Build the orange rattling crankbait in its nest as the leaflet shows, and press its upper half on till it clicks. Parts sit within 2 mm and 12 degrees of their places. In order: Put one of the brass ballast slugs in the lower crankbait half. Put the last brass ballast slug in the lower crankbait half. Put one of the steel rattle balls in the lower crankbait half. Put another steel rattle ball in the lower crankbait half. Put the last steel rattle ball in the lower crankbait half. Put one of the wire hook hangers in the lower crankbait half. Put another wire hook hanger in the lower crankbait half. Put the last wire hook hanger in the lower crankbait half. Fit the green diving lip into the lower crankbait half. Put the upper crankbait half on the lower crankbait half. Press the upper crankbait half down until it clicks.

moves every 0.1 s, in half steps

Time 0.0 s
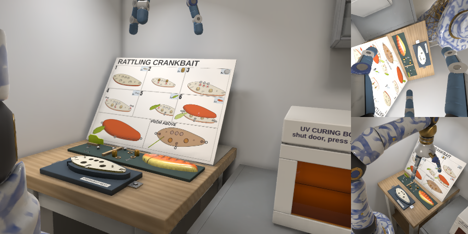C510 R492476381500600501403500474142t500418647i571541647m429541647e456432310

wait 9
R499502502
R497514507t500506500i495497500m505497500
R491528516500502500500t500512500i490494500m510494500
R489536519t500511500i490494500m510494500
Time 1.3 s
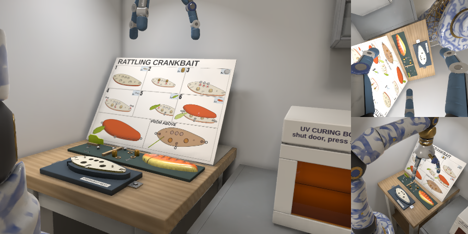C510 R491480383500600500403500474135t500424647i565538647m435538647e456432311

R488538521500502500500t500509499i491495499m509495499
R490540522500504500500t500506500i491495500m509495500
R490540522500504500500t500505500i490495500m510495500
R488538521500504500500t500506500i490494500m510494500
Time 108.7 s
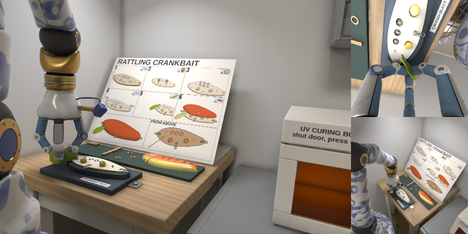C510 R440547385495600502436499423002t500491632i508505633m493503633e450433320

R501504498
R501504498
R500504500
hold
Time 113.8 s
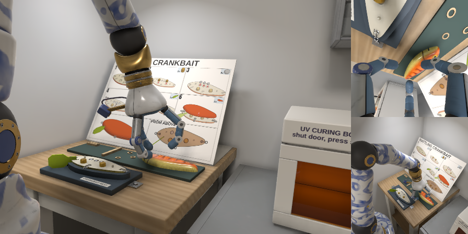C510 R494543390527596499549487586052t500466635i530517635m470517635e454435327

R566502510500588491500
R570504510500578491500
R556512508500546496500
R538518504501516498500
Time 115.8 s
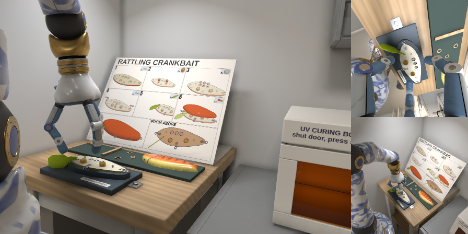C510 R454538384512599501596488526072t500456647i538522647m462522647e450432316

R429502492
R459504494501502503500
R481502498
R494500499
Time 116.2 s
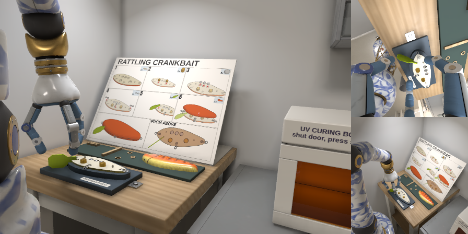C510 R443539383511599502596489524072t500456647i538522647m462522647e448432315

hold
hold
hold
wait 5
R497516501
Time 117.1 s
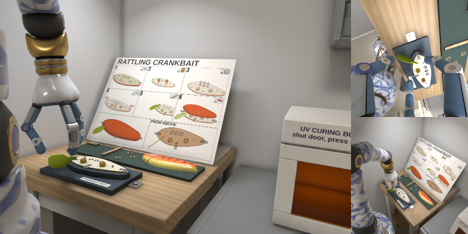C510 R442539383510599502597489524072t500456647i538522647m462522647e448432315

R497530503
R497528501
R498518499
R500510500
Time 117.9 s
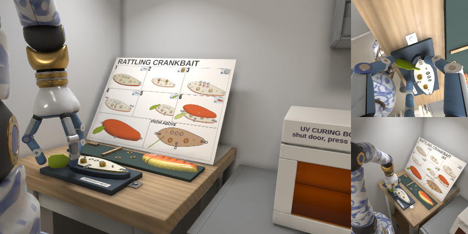C510 R442545384510599502596489524072t500456647i538522647m462522647e447433319

R505500502
R505500502
hold
R504500502
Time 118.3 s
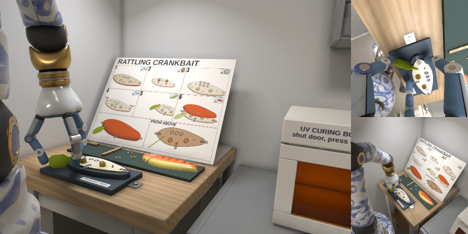C510 R443545384510599502596489524072t500456647i538522647m462522647e447433320

R505500502
hold
hold
R496496498
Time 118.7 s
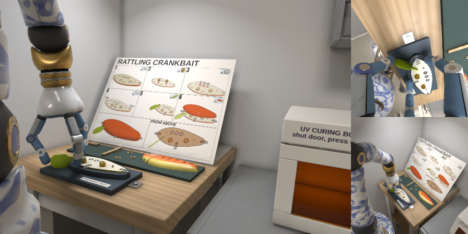C510 R444545384511599502597489524072t500456647i538522647m462522647e447433320

R495492498
R496482498
R498472499
R498470499
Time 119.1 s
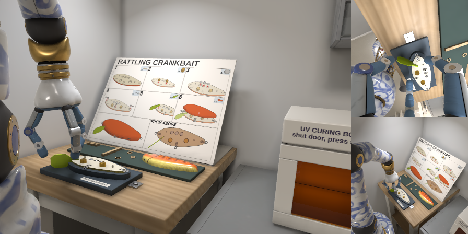C510 R443540384510599502597489524072t500456647i538522647m462522647e448433317

R498474499
R498484499
hold
hold
hold
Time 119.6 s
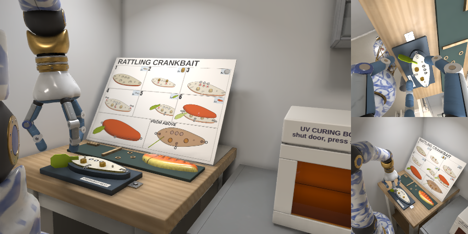C510 R443538384511599502597489524072t500456647i538522647m462522647e449432315

R513498495
R528496486499502502500
R548496476496506505500
R566498466492510507500
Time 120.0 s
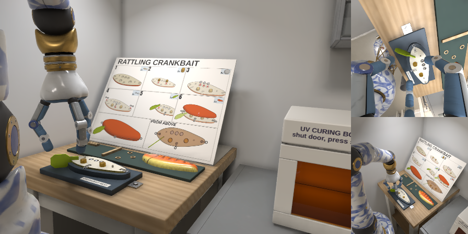C510 R449537381509600501597491522072t500456647i538522647m462522647e451432312

R584498461490516513500
R592500456487520514500
R587502458488518512500
R570502466491512509500
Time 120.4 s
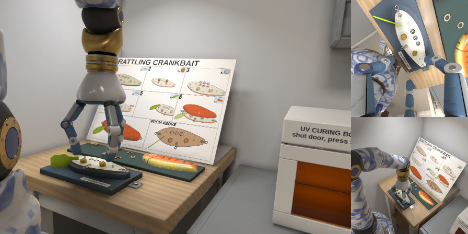C510 R467537371498600492599503509072t500456647i538522647m462522647e454432309

R548506476496506505500
R528512486
R511508494
R504502500
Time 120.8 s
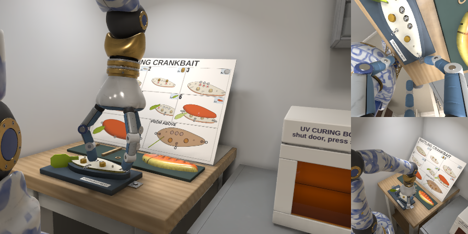C510 R475539367495599491600506507072t500456647i538522647m462522647e455432310

hold
R500500500
hold
hold
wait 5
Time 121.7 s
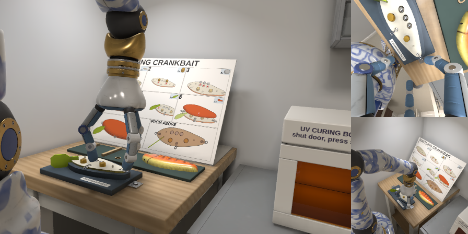C510 R475539367495599491600505507072t500456647i538522647m462522647e455432310

R501514498
R501528498
R501526498
R501518498
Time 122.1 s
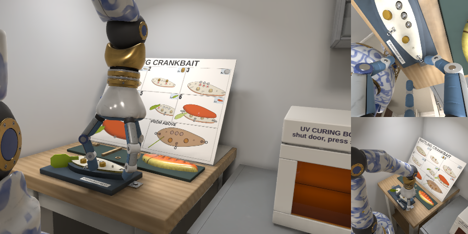C510 R475544367495599490600505507072t500456647i538522647m462522647e454432313

R500510500
hold
R499500497
hold
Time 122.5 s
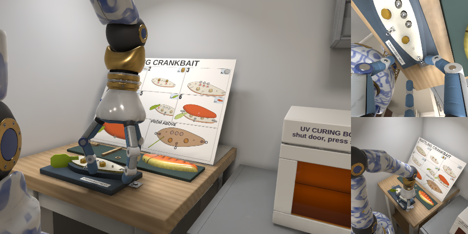C510 R475545367495599491600505507073t500456647i539523647m462522647e454432314

R498498495
hold
R498500495i498498499
R498500495i497497499
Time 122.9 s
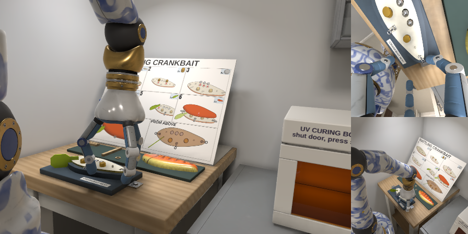C510 R475545366495599491600505507074t500456647i541524647m462522647e454432312

hold
Ri495496499
R499498502i494495499
R500492504i493495499
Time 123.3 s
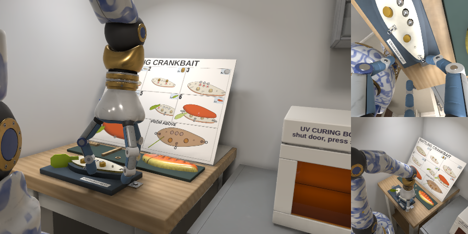C510 R475544366495599491600505507072t500456647i538522646m462522647e454432312

R500480504
R501472503i500500501
R501470503i502502501
R501474503
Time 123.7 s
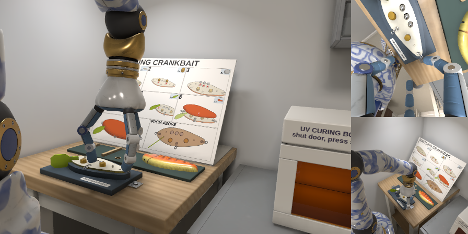C510 R475538367495599491600505507071t500456647i537521647m462522647e455432309

R502484501
hold
Ri501500500
hold
hold
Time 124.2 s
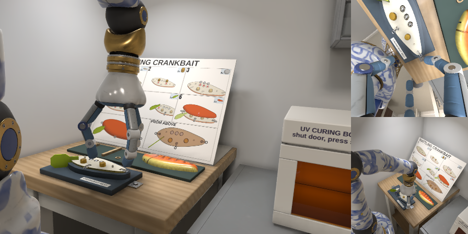C510 R475537367495599491600505507071t500456647i538522647m462522647e455432308

R516498514498500499500t500505494i496498494m504497494
R534496526499496497500
R556498545495482491500t500505494i496498494m504498494
R576500561491468485500t500505494i497498494m504498494
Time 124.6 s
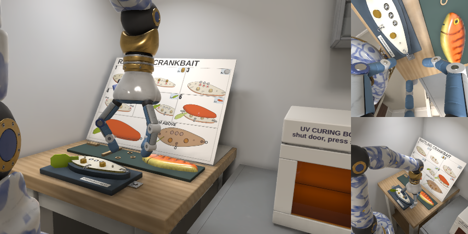C510 R485536374501599487599501516060t500462640i533519640m467519640e454432316

R589502571489456480500i496498494m504498494
R592504573491450476500
R585516565494452475500t500501499i500499500m500499500
R569532556496462479500t500501502i496498499m504498499e495528568
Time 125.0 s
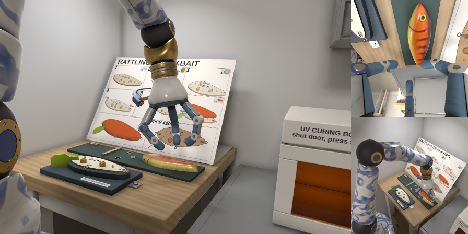C510 R504539388522596484587489549053t500465636i530517636m470517636e455438336

R542540532498476486500t500499501i500500499m500500499
R517540512t500501499i499500499m501500499
R502524501t500500498i502501500m498501500
R500508500t500501498
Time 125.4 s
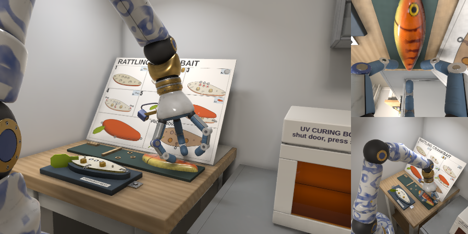C510 R508546391527595484582486555051t500466636i529517635m471517635e454442344

Rt500500499i501500500
hold
hold
R496512500
R495526502
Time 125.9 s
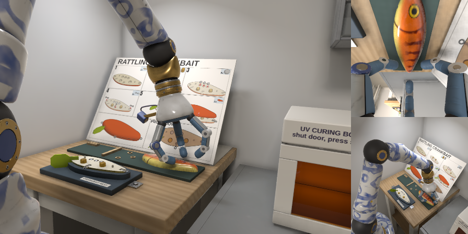C510 R508548391527595485582485555052t500466635i530517635m470517635e454442345

R497526503
R500518500
R501508498
hold
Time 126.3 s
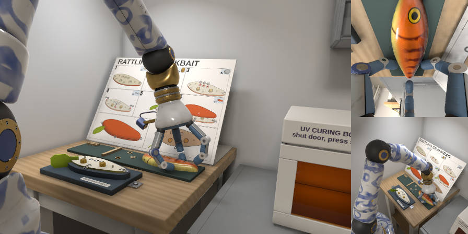C510 R508551391527595485582485555052t500466635i529517635m470517635e454443347

hold
R500502500i496497498m505497498
R500504500
R500504500
R500504500i501501500m502499499
Rt500502500i499499499m503498498
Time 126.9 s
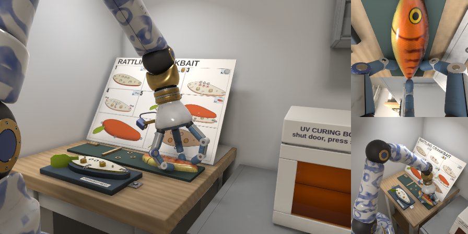C510 R508551391527595485582485555046t500466634i527516633m475515633e454443347

Rt500504499i496498498m505497497
hold
Rt500504498i495497497m505497499
Rt500504498m503498500
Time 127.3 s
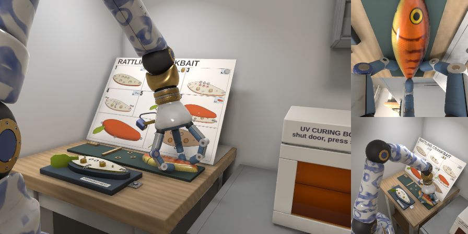C510 R508552391527595485582485555042t500468634i526516633m478513631e454443347

R502500501i496496498m502499501
R502498501t500504498
R500494500
R500488500
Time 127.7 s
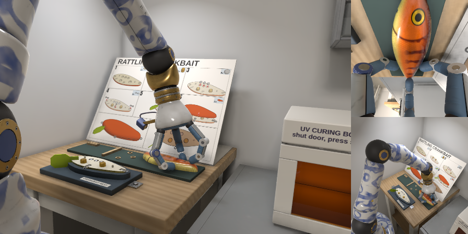C510 R508551391527595485582485555041t500468633i525516632m479512631e454443347

R500478500i497495498
R496470500
R477464498501498498500
R454462495499498497500
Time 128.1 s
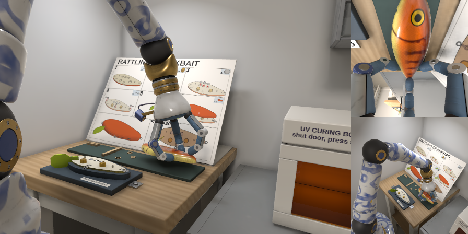C510 R506545391528595485582485555041t500468633i526516632m480512632e453441342

R434476490497500497500
R422492489495500496500i497494498m500501500
R415500488495498496500
R415500490497498497500i497495498m502499499
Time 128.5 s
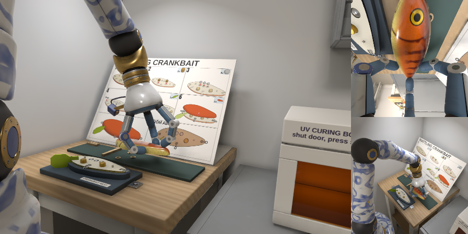C510 R489542389531594484581483557041t500468633i526515632m480512632e447438336

R424500490
R438500492498500499500
R455502493
R471504496
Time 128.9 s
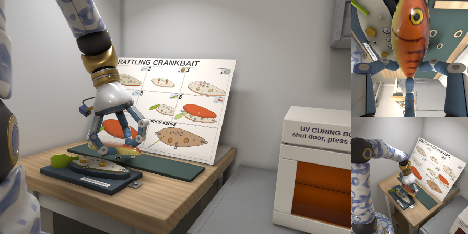C510 R475542387533593483580482557040t500468633i526515632m481511631e444437333

R486502498
hold
hold
R500500500
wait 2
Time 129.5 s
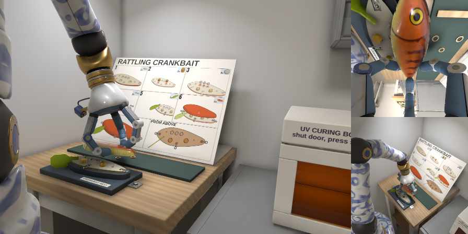C510 R473542387532593483580483557040t500468633i526515632m481511631e444437333

hold
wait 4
R497500488498498499500
R492500474499498497500
R489498466499500497500
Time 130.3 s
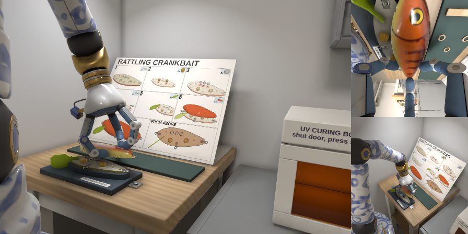C510 R472542383534593483580482558040t500468633i526515632m481511631e444436331

R488500464499500497500
R491500472499500497500
R493500481
R498500490498500499500
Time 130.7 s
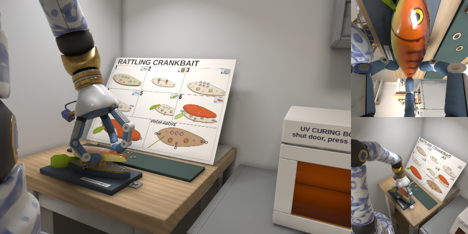C510 R470543378535592482579481558040t500468633i526515632m481511631e445435326

R500500496
hold
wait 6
R500500500
R500502500
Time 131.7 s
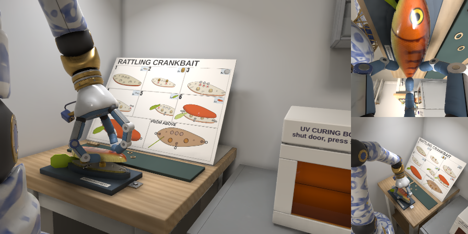C510 R470543378535592482579481558040t500468633i526515632m481511631e445435326

hold
hold
R498502499
R498504499
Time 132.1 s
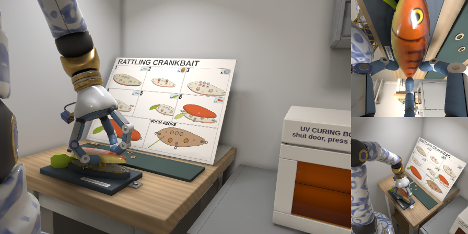C510 R470543378535592482579481558040t500468633i526515632m481511631e444435326

R500506500
R502506501
hold
R500500500
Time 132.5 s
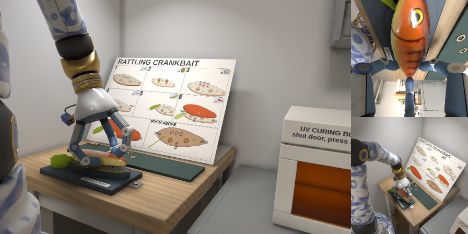C510 R470544378535592481579481558040t500468633i526515632m481511631e444435327

hold
hold
R500502500
R501506498503500503500
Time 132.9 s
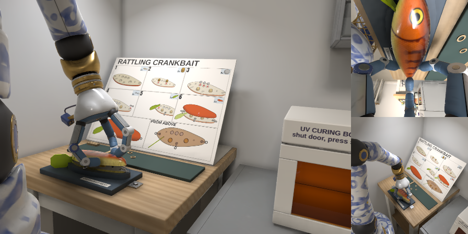C510 R470545378535592482579481558039t500468633i526516632m482511631e444435327

R501506498505500504500
R501506498505500502500
R501508498505500502500
R501508498
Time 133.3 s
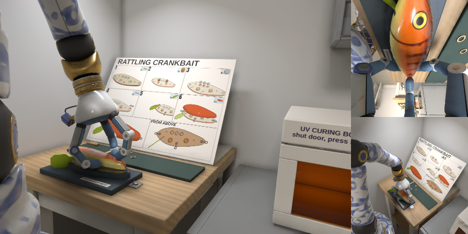C510 R470546377532593485580481557039t500470631i526516632m482511631e445434325

R500506500502500501500
hold
hold
hold
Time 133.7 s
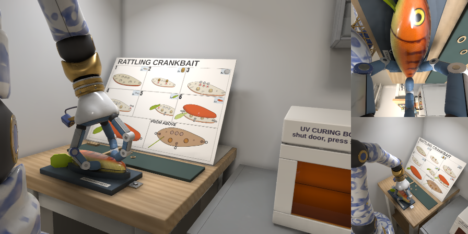C510 R470546377532594486580481557039t500469633i526515632m482511630e445434325

hold
hold
Rt500501500i498497499
Rt500500499i499500500
Rt500499500i501500500m499501500
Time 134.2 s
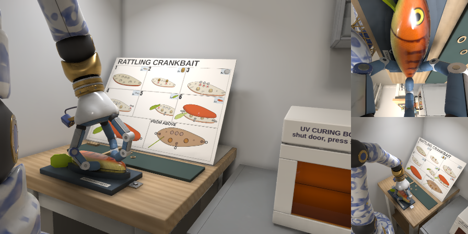C510 R470547377532594486580481557040t500468633i526516632m481511630e445434325

R501498498t500499502i502501501m498501500
Rt500499503i502501502m497502500
R500500500t500498504i503501503m497502500
Rt500497504i503501504
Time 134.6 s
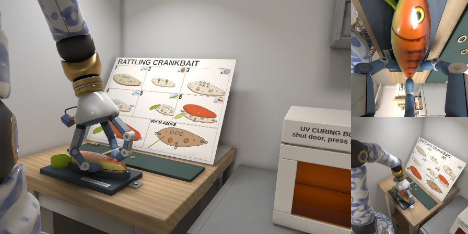C510 R470546377532594486580481557046t500466636i529517635m479513630e445434325

Rt500499501i501500502m495503502
Rt500501498m492504505
hold
Rt500500499
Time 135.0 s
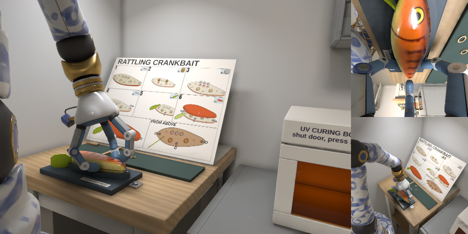C510 R470546377532594486580481557051t500466635i530517636m472516635e445434325

Rm498501502
Rm499501501
R500498500
R500494500
R500490500
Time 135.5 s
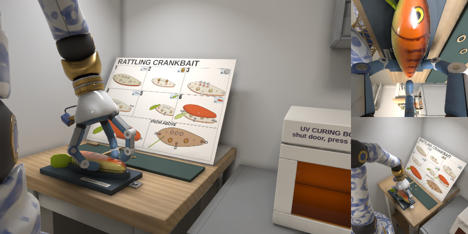C510 R470546377532594486580481557053t500465636i530517636m470517636e446434325

R500488500
R500484500
R502484501
hold
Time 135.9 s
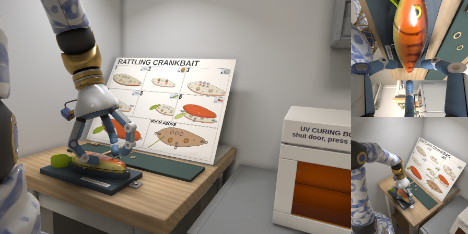C510 R470543377532594486580481557053t500465636i530517636m470517636e447434323

hold
hold
R495494502502500505500t500506497i496498496m504498497
R489490506504500511500
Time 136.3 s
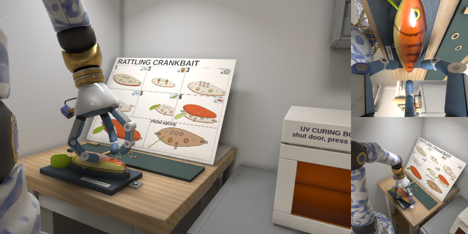C510 R469542378530595487580483557048t500468634i528516634m472516634e447433322

R488494508505502513500i496498497m504498497
R488500508506502516500t500501499i497498499m503498499
R486500507508502517500i496497500m505497500
R486500507508502517500i496497500
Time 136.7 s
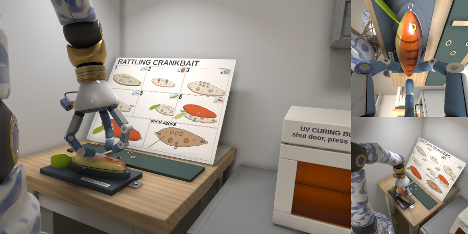C510 R466541379518598492583489555040t500471632i524514633m477514633e449433319

R488500508506500516500t500501500i496497500m504497500
R488500508506500516500t500504500i495498500m505497500
R486500507508502517500t500506500i495498500m505497500
R485500509508502517500i495498500m505497500
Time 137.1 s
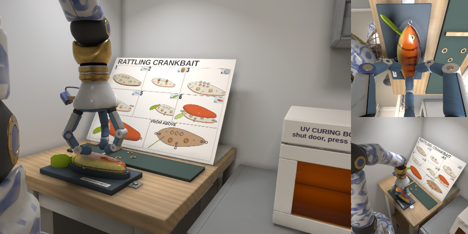C510 R462542381506600497584497554029t500475633i519511633m482510633e450433318

R487500509505502513500t500504500i496497500m505497500
R490500508505502509500t500504500i496497500m505497500
R493500506t500504500i496497500m505497500
R497500501501500503500t500504500i495497500m505497500
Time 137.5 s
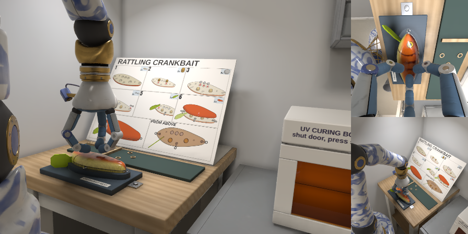C510 R460542383501600500585500553017t500480633i514508633m488507633e451432317

Rt500504500i495497500m505497500
Rt500505500i495497500m505497500
Rt500505500i495497500m505497500
Rt500505500i495497500m505497500
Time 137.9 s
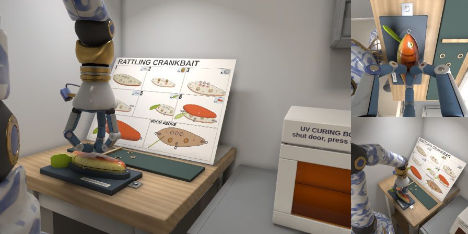C510 R460542383500600500585500553005t500486633i508505633m493504633e451432317

Rt500505500i495497500m504498499
R501498498t500500499i504503499m494503499
R506488492498510499500t500493500i510506499m489507499
R514480484496524498500t500486501i514509499m485509499
